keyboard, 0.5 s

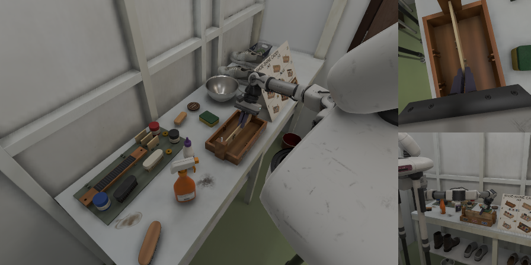R 184 724 781, -28 89 -36, -80 -1 60, 5. Base. Camera 795, -2 70 71, 100 3 0

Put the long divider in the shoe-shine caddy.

> f12 x5
